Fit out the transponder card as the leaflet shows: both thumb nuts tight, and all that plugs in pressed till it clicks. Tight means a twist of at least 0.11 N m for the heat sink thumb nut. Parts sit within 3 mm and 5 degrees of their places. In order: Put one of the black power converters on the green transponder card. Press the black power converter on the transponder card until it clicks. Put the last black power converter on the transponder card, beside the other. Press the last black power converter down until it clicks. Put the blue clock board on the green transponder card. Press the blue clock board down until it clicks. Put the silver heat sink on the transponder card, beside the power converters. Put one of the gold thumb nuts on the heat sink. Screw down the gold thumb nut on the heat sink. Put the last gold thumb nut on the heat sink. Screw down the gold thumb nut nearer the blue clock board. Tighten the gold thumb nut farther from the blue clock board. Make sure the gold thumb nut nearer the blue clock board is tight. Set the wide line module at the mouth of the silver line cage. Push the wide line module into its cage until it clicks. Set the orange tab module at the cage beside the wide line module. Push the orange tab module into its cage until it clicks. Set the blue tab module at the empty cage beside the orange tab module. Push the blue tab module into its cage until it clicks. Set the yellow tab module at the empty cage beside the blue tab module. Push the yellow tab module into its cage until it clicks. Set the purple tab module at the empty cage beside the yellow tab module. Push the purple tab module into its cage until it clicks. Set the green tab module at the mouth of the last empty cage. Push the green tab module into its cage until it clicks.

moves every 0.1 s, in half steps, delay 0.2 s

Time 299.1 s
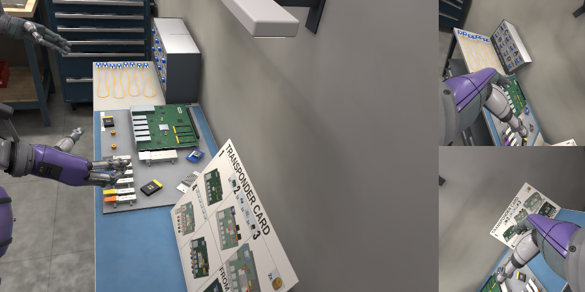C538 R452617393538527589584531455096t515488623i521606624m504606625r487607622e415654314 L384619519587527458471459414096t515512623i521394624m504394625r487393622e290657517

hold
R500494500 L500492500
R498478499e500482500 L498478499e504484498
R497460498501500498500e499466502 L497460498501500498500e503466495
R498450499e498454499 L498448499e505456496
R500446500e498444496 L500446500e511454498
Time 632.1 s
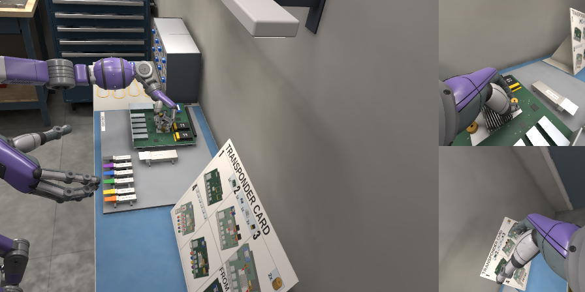C538 R451600367572527564557530424096t515488623i521606624m504606625r487607622e383636311 L470690519495580440400500508002t518466624i516442625m507456564r490458556e380651527

Lt498480493i503518493r500499500
Lt499493498i501506498r500500501
Lt500501500i500499500m500501501
Lt500501500i500499500r500501500
Lt500502500i500499500
Lt500502500i500499500
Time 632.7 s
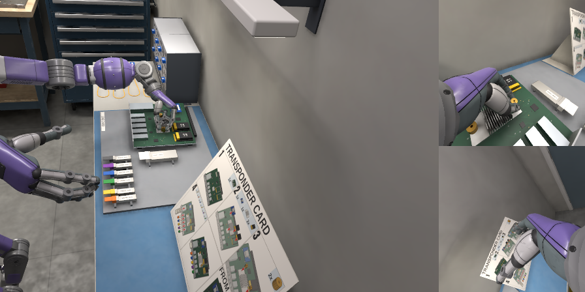C538 R451600366572527564557530424096t515488623i521606624m504606625r487607622e383636311 L470690518495580440400500508005t518468625i516439625m507456564r490457556e380651527

Lt500506500i500495500m500500501r500501502
Lt499505500i500493500m500500502r500501505
Lt498503500i499495500m500501507r500502506
Li499499500m499501507r500501506
Lm499500506r500501505
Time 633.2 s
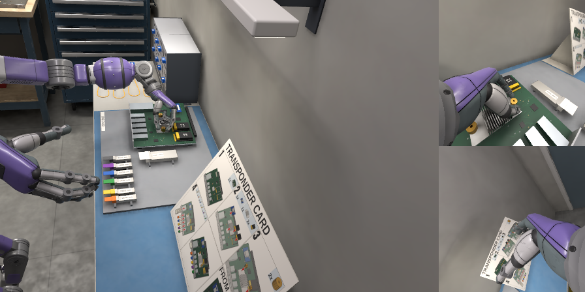C538 R451600366572527564557530424096t515488623i521606624m504606625r487607622e383636311 L470690519495580440400500508013t517473625i516434625m507456565r490459559e380651527

Lt499500500i500501500m500500502
Lm500500502r500500502
Lm500500502
hold
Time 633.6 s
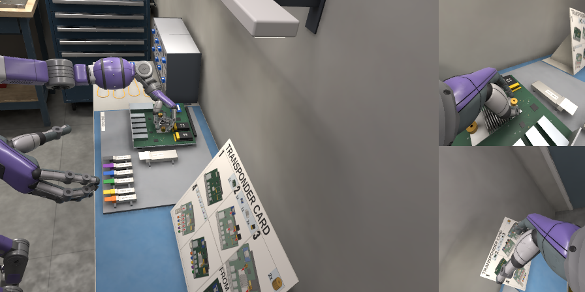C538 R451600366572527564557530424096t515488623i521606624m504606625r487607622e383636311 L470690519495580440400500508013t515473625i515433625m506457573r490460566e380651527

Lm500499501
Lm500499501
L500500500500498500500
L499500502500482500500
L496500502502464501500
L493500500500456500500
L494498498498454499500e435514537
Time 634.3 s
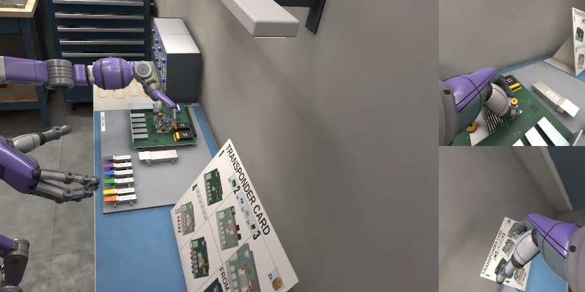C538 R451600366572527564557530424096t515488623i521606624m504606625r487607622e383637311 L470690519500580440400499499013t515473625i515433625m506456574r490460566e373654531

L494500498500454500500
L495500497500454500500
L495500497498456499500
L495500497498458499500
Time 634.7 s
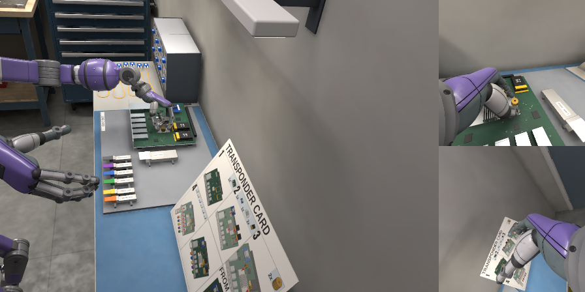C538 R451600366572527564557530424096t515488623i521606624m504606625r487607622e383636311 L470690519520580444406500466013t515473625i515433625m506456574r490460566e361656537

L498500499498474499500
hold
hold
hold
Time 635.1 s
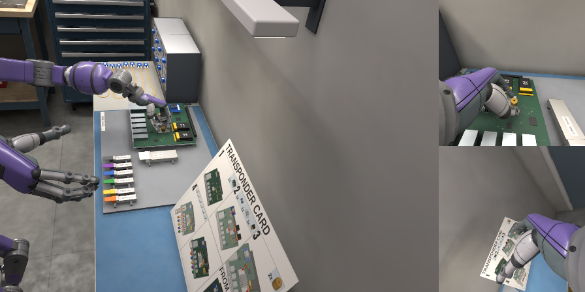C538 R451600366572527564557530424096t515488623i521606624m504606625r487607622e383636311 L470690519534580450417500444013t515473625i515433625m506456574r490460566e358658538

hold
Lt500496500i500502500
L501500498500502500500t500494500i500504500
hold
L501500498500504500500t500495500i500504500
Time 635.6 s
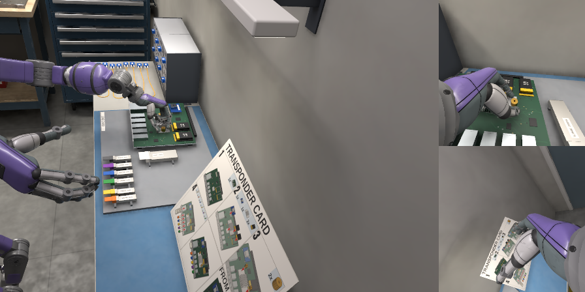C538 R451600366572527564557530424096t515488623i521606624m504606625r487607622e383636311 L470690519534580450417500444011t515471625i515434625m506456574r490460566e358658538

Lt500499500i500504500
L502500501500506500500t500499499i500501500
L503500502500516500500t501488496i501509497m500500499r500500499
L503500502500530500500t503474489i504522490m500500497r500500497
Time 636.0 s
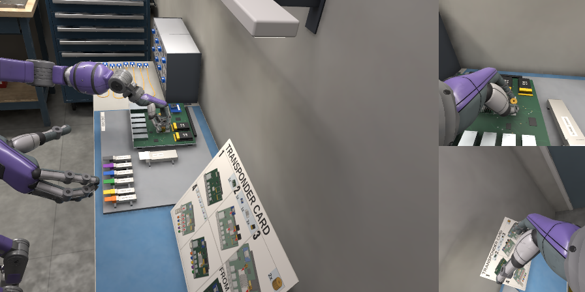C538 R451600366572527564557530424096t515488623i521606624m504606625r487607622e383636311 L470690518532580449415500447005t515468625i515439625m506456574r490460566e359657538

L505500503500538500500t505463482i507533482
L505500503500542500500t505464482m500500497r500500497
L505498503500546500500m500500497r500500497
L506498502500546500500m500500497
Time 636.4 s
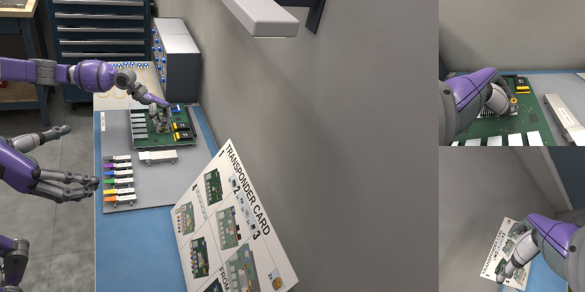C538 R451600366572527564557530424096t515488623i521606624m504606625r487607622e383636311 L470690518520580443405500467001t516465624i516442624m506456572r490460563e364656536

L506498502500546500500m500500497r500500497
L506498499501542498500
L504496498501526498500t500464481i506529484m500500497r500499497
Lt499465482i506528485m500500497
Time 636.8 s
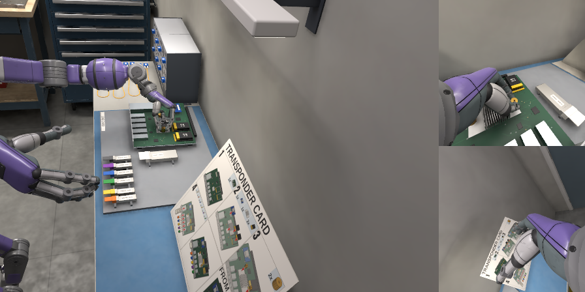C538 R451600367572527564557530424096t515488623i521606624m504606625r487607622e383636311 L470691519499579439400500501001t519465624i516443624m507456568r490460560e377651529

L498496499
Lt498465482m500500497r500499499
hold
hold
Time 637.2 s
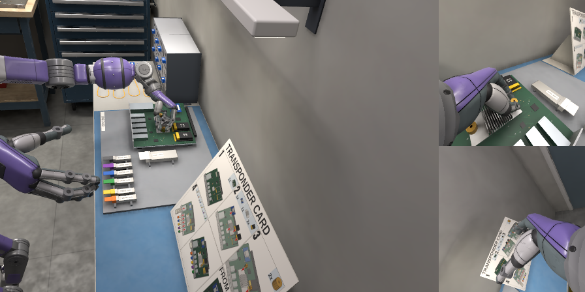C538 R451600367572527564557530424096t515488623i521606624m504606625r487607622e383636311 L470690519496580440400500508001t519465624i516443624m507456565r490459557e379650527

Lt498466483m500499499r500499499
hold
L498496499
L498494499
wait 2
L498496499500502500500t498482493i503515494
Lt501500500i500501500
Lt500501500i500499500
Lt500501500i500499500
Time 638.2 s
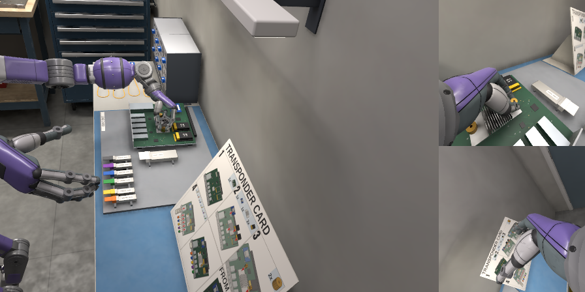C538 R451600367572527564557530424096t515488623i521606624m504606625r487607622e383636311 L470690518495580440400500508003t519466624i516442624m507455563r490457556e379650528

Lt500501499i500499499
Lt500502500i500498500
Lt499507500i500494500m500501504r500501504
Lt498505500i500493501r500501505
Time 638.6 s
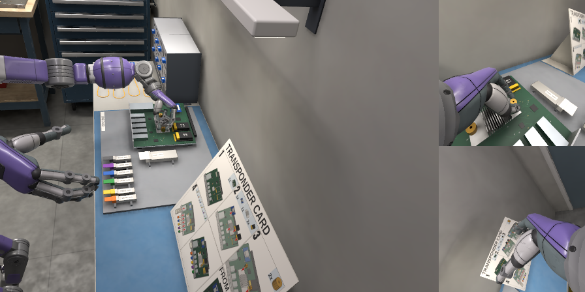C538 R451600366572527564557530424096t515488623i521606624m504606625r487607622e383636311 L470690518495580440400500509007t519468624i516439624m507455563r490457556e379650528

Lt497503500i499495501m500501508r500501505
Li499499501m500501507r500501505
Lm499500506r500501505
Lm499500502r500501504
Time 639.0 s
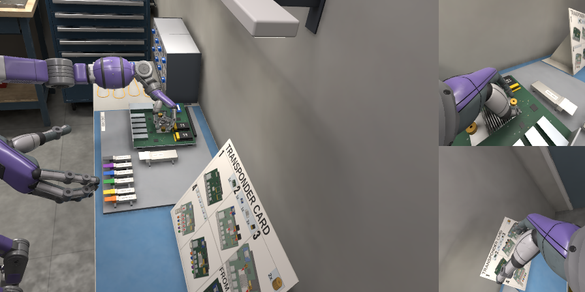C538 R451600366572527564557530424096t515488623i521606624m504606625r487607622e383636311 L470690518495580440400500509014t516473624i515432625m507457570r490459562e379650528

Lm500500502
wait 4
L500502500
hold
hold
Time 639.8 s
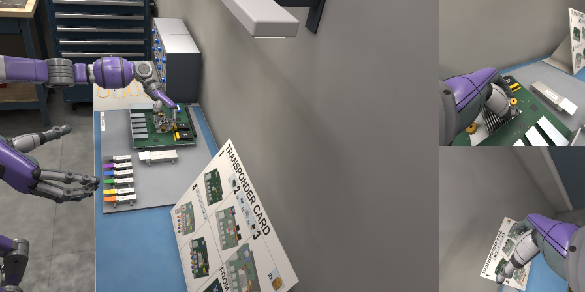C538 R451600366572527564557530424096t515488623i521606624m504606625r487607622e383636311 L470690518495580440400500509013t515473624i515433625m507457574r490460566e379650528

hold
L499500502500478500500t500497499i501504499
L496500502502458501500t501489497i502512497m500500498r500500498
L492500501500448500500t500496499i501505499m499500500r499500500
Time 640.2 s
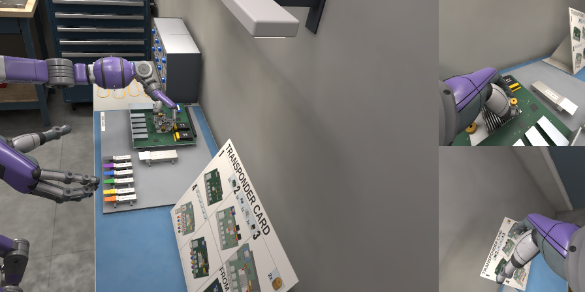C538 R451600366572527564557530424096t515488623i521606624m504606625r487607622e383636311 L471690518498580440400500503012t515473624i515434625m507457574r490460566e376652529

L494498498498448499500t500488497i501511497m500500498r500500498
L495500497498448499500t499505502i498493502m500500502r500500501e446500531
L495500497498450499500t499507502i498492502
L493500495497450500500t500508502i498491502
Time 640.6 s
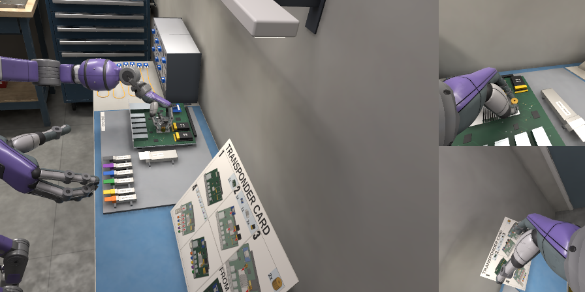C538 R451600366572526564557530424096t515488623i521606624m504606625r487607622e383636311 L470690519521580445407500465004t515467623i516440624m506457573r490460564e362655538

L495500497497452500500t500503500i500497500r500500501
L498498499500470500500i500501500
Lt500498500
L502500501500498500500
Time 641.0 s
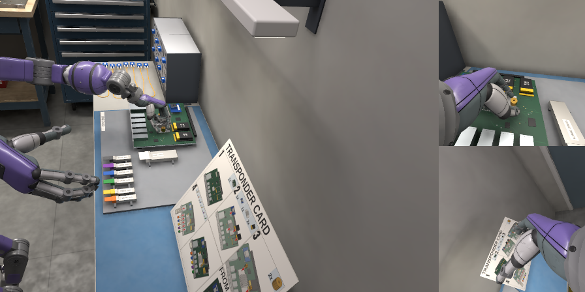C538 R451600366572527564557530424096t515488623i521606624m504606625r487607622e383637311 L469690518537580453422500438014t515473624i515433626m507457575r490460566e358657539

L502500501
hold
hold
hold
Lt500494500i501507500
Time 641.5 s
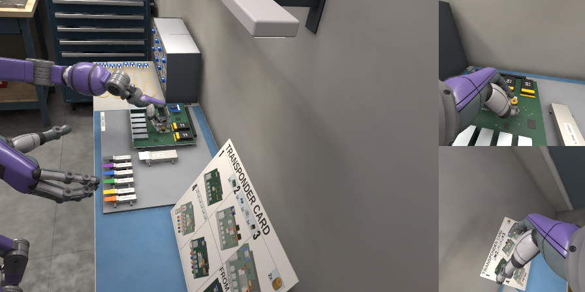C538 R451600366572527564557530424096t515488623i521606624m504606625r487607622e383636311 L470690518538580453422500437012t515472625i515434626m507457575r490460566e358657539

hold
Lt500494500
Lt501493498i501508498m500500499r500500499
Lt500497499i500502499r501500500
Lt500497499i500502499r500500501
Lt500496499r500500501
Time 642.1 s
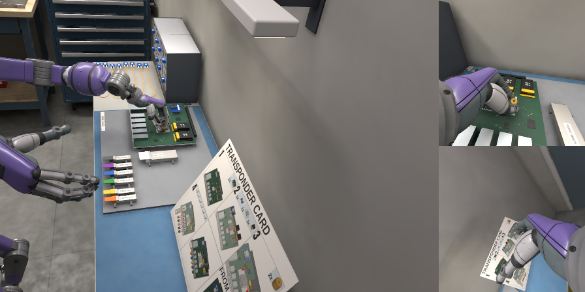C538 R451600366572527564557530424096t515488623i521606624m504606625r487607622e383636311 L470690518538580453422500437005t515468625i515440626m507457574r490460566e358657539

hold
Li500503499
Lt501495499
Lt501494499
Li501504499
Lt501494499
Lt501494498
Lt501493498
L502500501500512500500i500505499
L503502502500532500500
L505502503500546500500t500493498
L507500505500552500500i501506499
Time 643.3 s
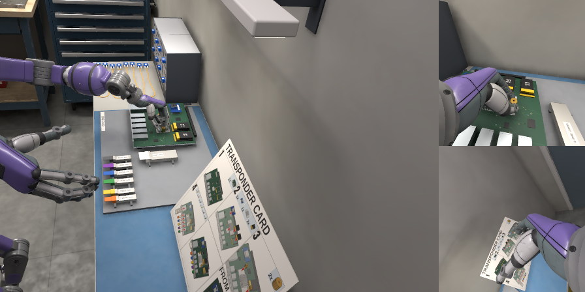C538 R451600366572527564557530424096t515488623i521606624m504606625r487607622e383636311 L470690518534580451418500443003t515467625i515440626m507457574r490460567e359655539

L506500502500542500500t500492498
L503498500
L500498500501506498500t500491498
Li501505498
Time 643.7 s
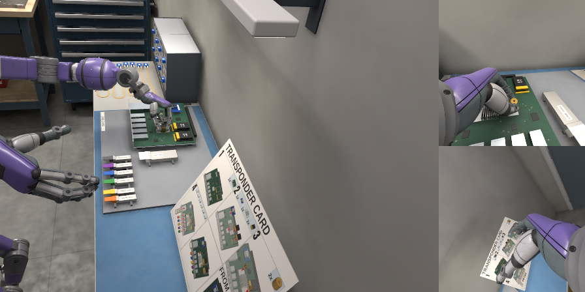C538 R451600366572527564557530424096t515488623i521606624m504606625r487607622e383636311 L470690518517580442404500471003t515467625i516441626m507457574r490460567e364653537

hold
hold
L503500502499520502500t499491497
L506500502499542502500
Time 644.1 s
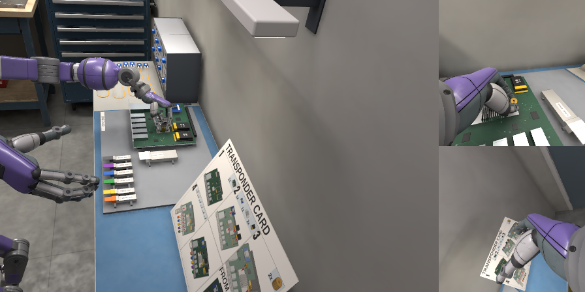C538 R451600366572527564557530424096t515488623i521606624m504606625r487607622e383636311 L470690518517580443404500472003t516466625i516441626m507457574r490460567e364654537

L509500501500552500500t499491497i500506498
L507500500501550498500
L503498500501532498500t498490497
L501498498500512500500
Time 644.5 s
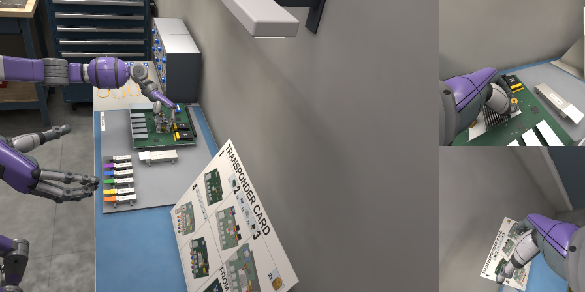C538 R451600366572527564557530424096t515488623i521606624m504606625r487607622e383636311 L470690519497580440400500505003t517467625i516441625m507457574r490460567e378650529

Lt498489497
Lt498489497
Lt498492497i500503498
Lt497498497i499497498
Lt497499497i499496498
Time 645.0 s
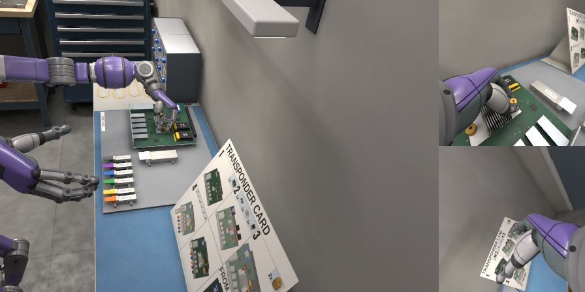C538 R451600366572527564557530424096t515488623i521606624m504606625r487607622e383636311 L470690518494580440401500511003t516466625i516441625m507457574r490460567e381649527

Lt497500497i499495499
Lt498500499i499495501
Lt500501500
Lt501502501
